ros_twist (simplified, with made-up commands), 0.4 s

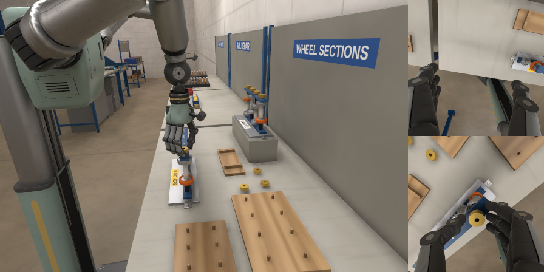R 386 -171 176, 1 0 -100, -74 -68 0, 36, tips 0 -27 145, 23 26 147, 0 26 147, -23 25 147. L 425 331 301, 0 0 -100, 0 -100 0, 126, tips 0 76 145, 23 -74 147, 0 -74 147, -23 -74 147. Base. Camera 332 -915 488, 15 93 -35, 98 -17 -5

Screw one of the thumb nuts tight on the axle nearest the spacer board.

right_twist: {linear: {x: -0.004, y: 0.001, z: 0.000}, angular: {x: -0.03, y: 0.00, z: 2.10}}
right_gripper: {position: 0.036}
right_thumb: {thumb_x: 0.000, thumb_y: 0.000, thumb_z: 0.000}
right_index: {index_x: 0.000, index_y: 0.000, index_z: 0.000}
right_middle: {middle_x: 0.000, middle_y: 0.000, middle_z: 0.000}
right_ring: {ring_x: 0.000, ring_y: 0.000, ring_z: 0.000}
left_twist: {linear: {x: 0.000, y: 0.000, z: 0.000}, angular: {x: 0.00, y: 0.00, z: 0.00}}
left_gripper: {position: 0.126}
left_thumb: {thumb_x: 0.000, thumb_y: 0.000, thumb_z: 0.000}
left_index: {index_x: 0.000, index_y: 0.000, index_z: 0.000}
left_middle: {middle_x: 0.000, middle_y: 0.000, middle_z: 0.000}
left_ring: {ring_x: 0.000, ring_y: 0.000, ring_z: 0.000}
cmd_vel: {linear: {x: 0.000, y: 0.000}, angular: {z: 0.000}}
